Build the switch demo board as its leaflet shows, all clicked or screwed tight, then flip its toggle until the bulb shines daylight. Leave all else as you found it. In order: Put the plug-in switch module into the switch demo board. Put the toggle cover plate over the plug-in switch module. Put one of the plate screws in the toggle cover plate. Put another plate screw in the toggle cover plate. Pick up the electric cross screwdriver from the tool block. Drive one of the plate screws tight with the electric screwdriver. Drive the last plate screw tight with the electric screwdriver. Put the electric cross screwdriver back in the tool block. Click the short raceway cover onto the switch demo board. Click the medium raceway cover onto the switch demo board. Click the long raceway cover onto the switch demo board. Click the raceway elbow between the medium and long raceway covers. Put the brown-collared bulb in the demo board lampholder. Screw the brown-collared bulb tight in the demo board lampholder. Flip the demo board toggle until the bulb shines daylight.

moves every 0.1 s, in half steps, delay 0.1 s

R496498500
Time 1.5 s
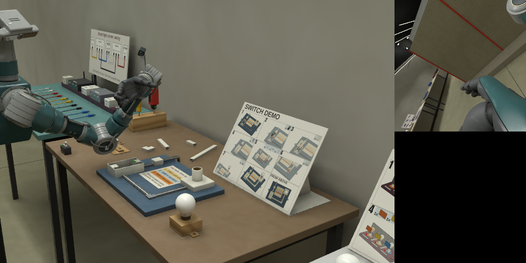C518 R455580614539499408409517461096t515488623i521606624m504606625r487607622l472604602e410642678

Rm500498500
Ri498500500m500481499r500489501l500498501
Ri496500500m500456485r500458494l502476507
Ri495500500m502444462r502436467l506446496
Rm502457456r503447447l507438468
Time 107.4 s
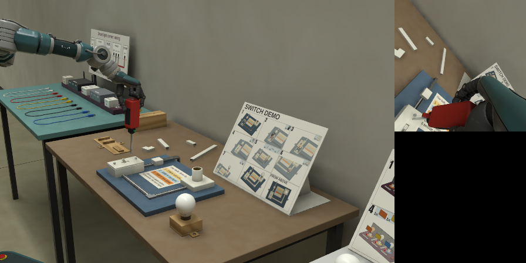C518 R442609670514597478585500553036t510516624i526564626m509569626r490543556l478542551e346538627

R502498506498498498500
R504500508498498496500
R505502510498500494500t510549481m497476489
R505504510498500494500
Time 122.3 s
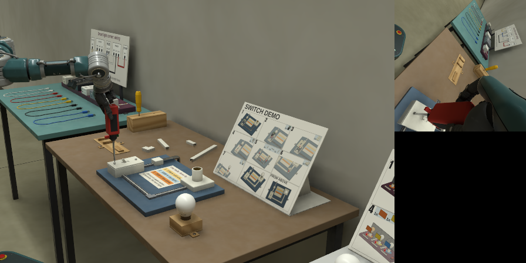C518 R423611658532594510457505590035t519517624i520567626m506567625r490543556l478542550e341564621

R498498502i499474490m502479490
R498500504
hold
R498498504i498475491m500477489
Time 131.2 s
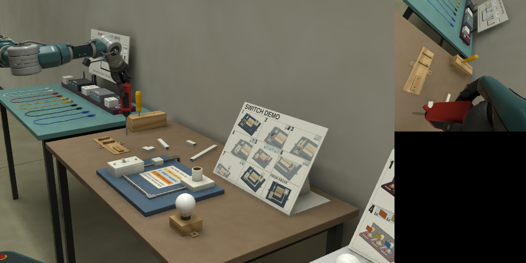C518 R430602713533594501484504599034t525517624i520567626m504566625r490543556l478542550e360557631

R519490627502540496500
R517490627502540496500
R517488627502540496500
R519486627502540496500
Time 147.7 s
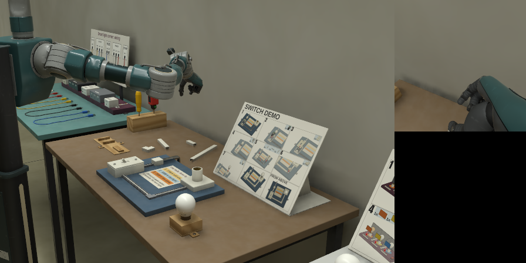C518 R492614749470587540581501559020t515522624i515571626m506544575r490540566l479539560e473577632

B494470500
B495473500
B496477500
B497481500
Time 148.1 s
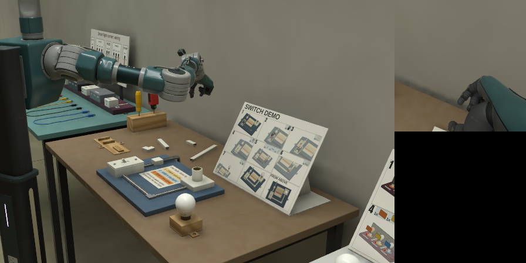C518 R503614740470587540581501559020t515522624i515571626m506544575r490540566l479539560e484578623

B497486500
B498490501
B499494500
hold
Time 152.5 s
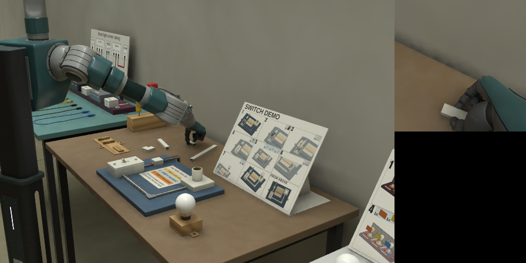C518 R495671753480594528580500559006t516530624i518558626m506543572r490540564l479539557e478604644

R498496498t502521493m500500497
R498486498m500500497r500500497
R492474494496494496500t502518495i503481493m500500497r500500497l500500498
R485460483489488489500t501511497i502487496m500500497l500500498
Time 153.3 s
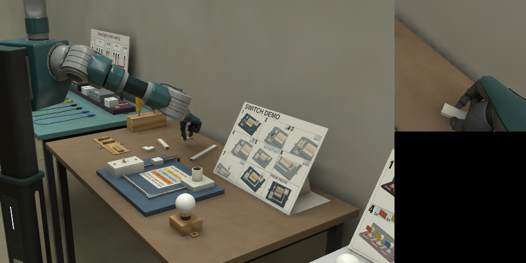C518 R490662744493599508569499573007t516530625i516558626m506544565r491541557l479540552e482598640

R448484427472458462500t502518495i503483494m500501498r499501499
R445486419476454465500t502520494i504481493
R443486411482448469500t502522493i503479492r500501499
R440486402489444477500t502521493i503479491
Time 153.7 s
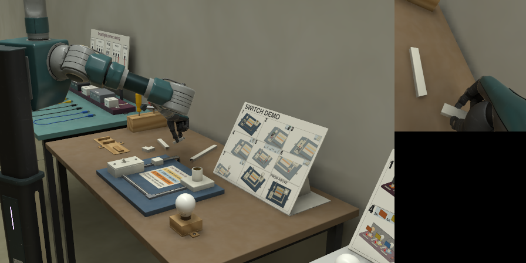C518 R481659727521597492540499591006t516531624i518559626m506545563r490542557l478541551e486592632

R440486396494444492500i501478490r500501499
R442484394498442508500
R448488403497446522500t506520493i495479490
R455488417496454530500t510520493
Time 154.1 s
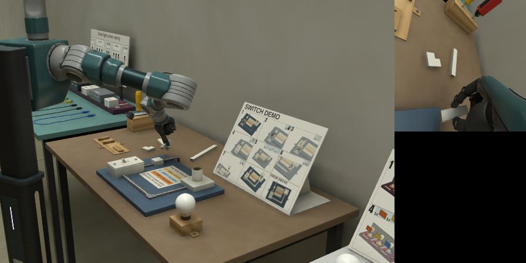C518 R469656704526596500499501600003t510532624i526556625m506545563r490543556l478541551e487581612

R462490430494460534500t512520493i494480490
R471492444492468534500
R476494457492474534500t512521493
R478496461492476532500i499479491
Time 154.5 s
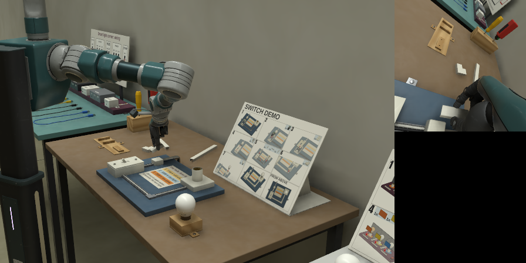C518 R461654690504600499471502596006t516530624i520558626m506545563r490543556l478541551e486569598

R476496459490476531500
R475498454486474535500t502522493i501481492
R476500459484474535500t498522493i503482493
R480500471488480527500t496521493
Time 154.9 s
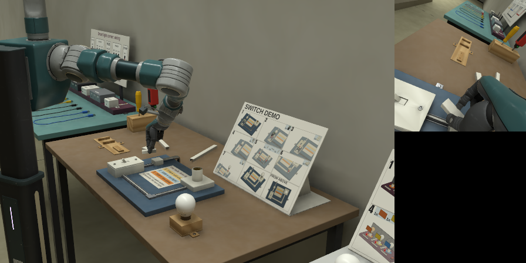C518 R456654680481597489453501588006t524531624i516558626m506545562r490543556l478541551e485566595

R487498481493486518500
R493498490495494510500t495515495i502484494l500501500
Rt495509498i501490497
hold
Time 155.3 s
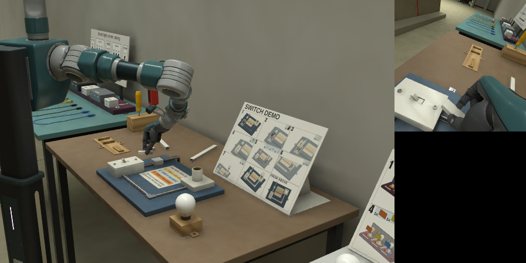C518 R453654676471594482446500584006t521531624i516559626m506545562r490543556l478542551e485567596

hold
Rt499510497
hold
R498502502
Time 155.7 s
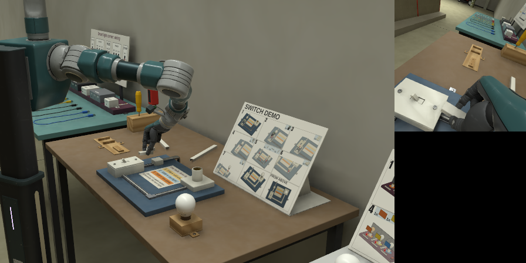C518 R453654676471594482446500584007t518530625i515559626m506545562r490543556l478542551e485568596

hold
hold
hold
R496500498502496496500
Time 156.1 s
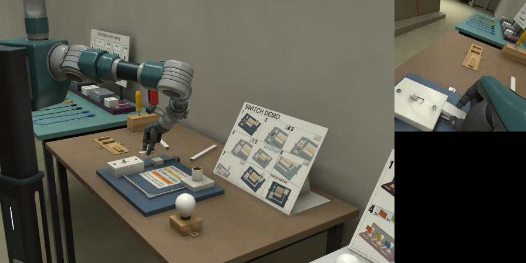C518 R453654676471594482446500584007t517530625i515559626m506545562r490543556l478542551e485568597

R496500498506492492500
R496502498508490492500
R496504498508490492500
R496506498
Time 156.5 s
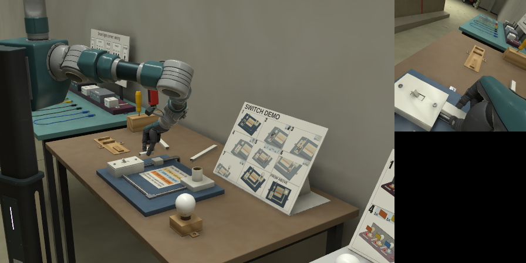C518 R453655676476596484441499581007t517530625i515559626m506545562r490543556l478542551e485568596

R496504500502496498500t499510497i502489496
hold
hold
hold
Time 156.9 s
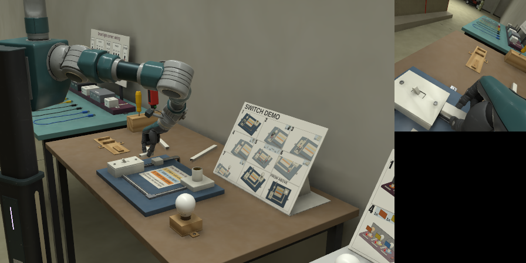C518 R453656676478596485439498579007t516530625i516559626m506545562r490543556l478542551e485568596

hold
hold
R498506500500508502500
R498512500500514504500
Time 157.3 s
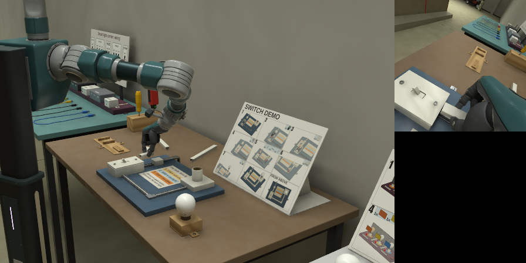C518 R453656676478596486440498580007t516530624i516559626m506545562r490543556l478542551e485568596

R498524498500510504500
R498536500
R496536500
R496530500
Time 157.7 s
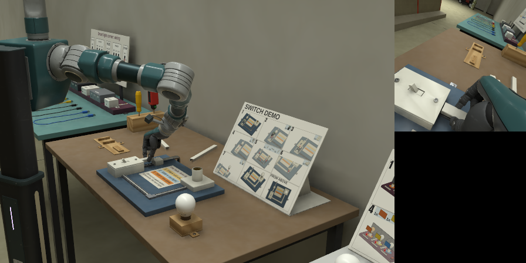C518 R453662676474596487445497583007t516530624i516559626m506545562r490543556l478542551e485570597

R496522498
R498514500t500508498i501492498
Rt500503499i500497499
Rt500499500i500501500
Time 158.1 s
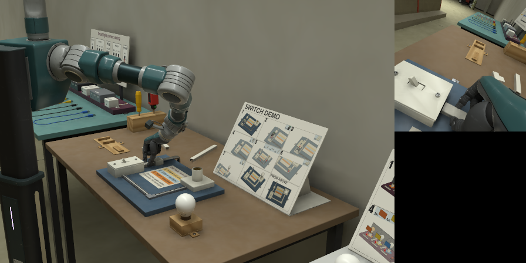C518 R453667676474596487445497583007t516530624i516559626m506545562r490543556l478542551e486572599

Rt500498500
Rt500498500i500502500
Rt500498500i500502500
Rt500495500i499507500m500500502r500499501l500499501
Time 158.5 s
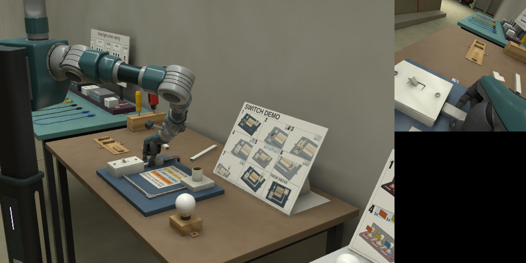C518 R453667676475596487445497583011t516527625i516561626m506545562r490543556l478542551e486572599

Ri499508500r500497503l500500503
Rt499498500m500499507r500498506l500499504
Rt499501500m500499504r500499504l501498506
Rm500499507r500500503
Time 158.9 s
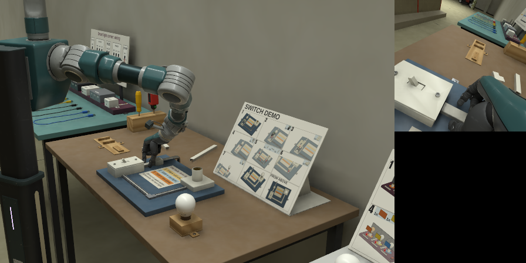C518 R453667676475596487445497583018t516523625i515569626m507544567r490540560l478541554e486572599

Rm500500505r500500502l500499502
Rm500500505r500500502l500500502
Rr500500502
Rm500500502r500500502
Rr500500502
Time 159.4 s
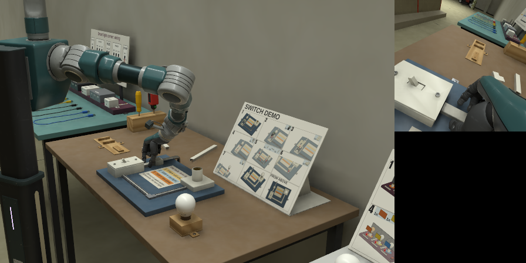C518 R453667676475596487445497583017t515525625i515570626m507543573r490540563l478540559e486572599

Rr500500502l501499501
Rr500500502
hold
R496498500
R496488498
R498476496
R505478488
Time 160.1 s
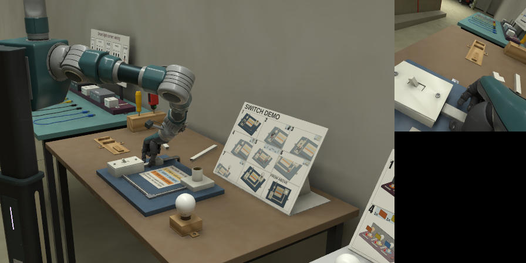C518 R453666676475596487445497583017t515525625i515570626m507543574r490540566l479539560e486572599

R511488479
R511500475
R509508479
R505516486
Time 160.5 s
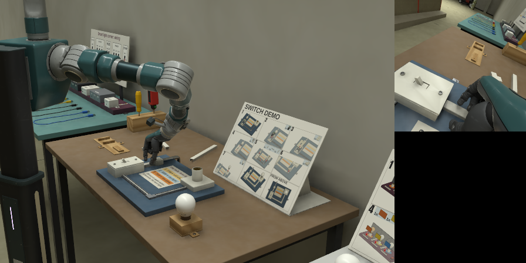C518 R455663672475596487445497583017t515525625i515570626m507543574r490540566l479539560e485569596

R498520496
R496524496
R496526494
R498526492i500501500
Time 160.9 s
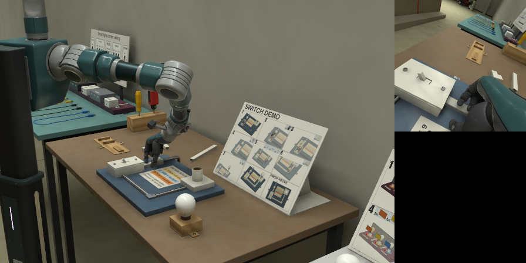C518 R456665672474596489445495583016t515525625i515567625m507543574r490540566l479539560e485569596

R498526492
Ri499502501
hold
Ri498503502
